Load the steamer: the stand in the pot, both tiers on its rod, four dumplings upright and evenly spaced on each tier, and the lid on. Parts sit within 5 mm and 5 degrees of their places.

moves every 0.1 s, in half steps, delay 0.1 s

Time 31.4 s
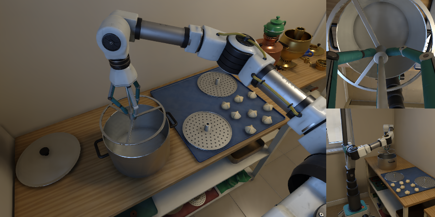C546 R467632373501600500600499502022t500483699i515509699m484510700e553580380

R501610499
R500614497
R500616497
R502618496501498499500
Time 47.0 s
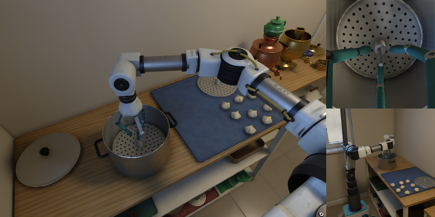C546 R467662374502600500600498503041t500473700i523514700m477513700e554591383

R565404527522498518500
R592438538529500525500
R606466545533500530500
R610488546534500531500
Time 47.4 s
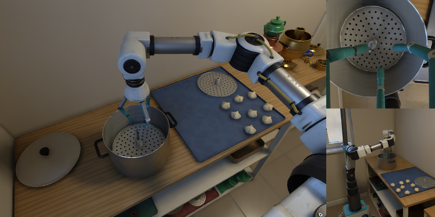C546 R475646378494599509600506503055t500466700i529517700m471517700e567581388

R611496548537498531500
R615502549535498530500
R619506551537500529500
R622510554534500526500
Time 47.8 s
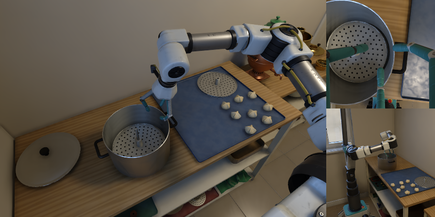C546 R491644388476593528597523507055t500466700i529517700m471517700e593579395

R625516557530500521500e670522494
R623522558526500517500e669532484
R623528558521500511500e663534474
R620532558518502505500e650536466
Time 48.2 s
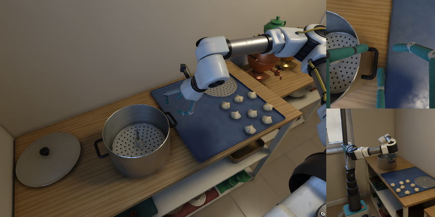C546 R510646399464582544593534512055t500466700i529517700m471517700e620582395

R619536559513502499500
R613542559507502493500
R613546559503504489500
R609552560499504484500
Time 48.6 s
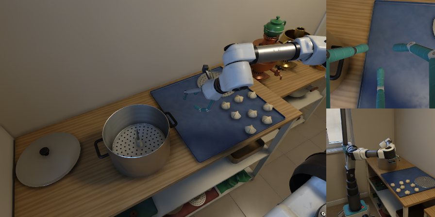C546 R530652409463578551593535514055t500466700i529517700m471517700e643588389

R609554560497504481500
R609554560494504478500e574524457
R608556562494506478500e561520460
R606554560494506478500e556516463
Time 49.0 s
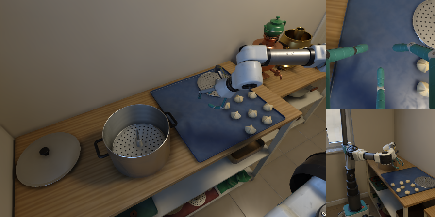C546 R548661419472582550596526512055t500466700i529517700m471517700e656594382

R606556560495506477500
R605554559494504478500
R598550554494504478500
R583542543495504483500
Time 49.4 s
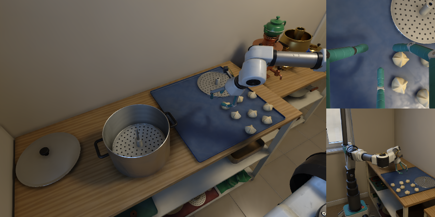C546 R565670429483586548599515508055t500466700i529517700m471517700e664596377

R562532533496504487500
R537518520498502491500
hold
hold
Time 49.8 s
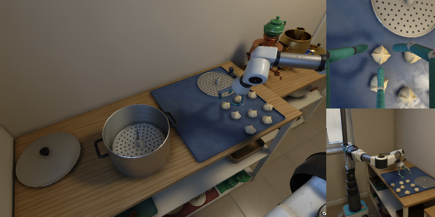C546 R577676435491588546600507506055t500466700i529517700m471517700e667598374

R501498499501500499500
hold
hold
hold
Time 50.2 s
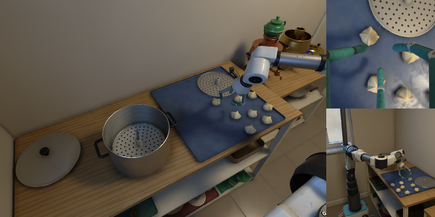C546 R578677436492588546600506506055t500466700i529517700m471517700e667598374

R491500502493500498500
R484504512485500495500
R473510524473502492500
R466514534462502488500
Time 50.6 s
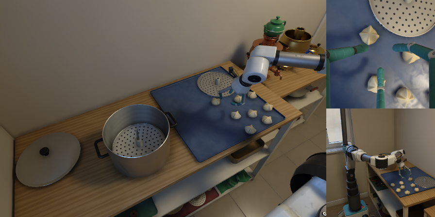C546 R578677437492590543600506506055t500466700i529517700m471517700e666598376

R460516539457502488500e405490562
R457518542455502487500
R457522542455500487500
R457530539457500488500
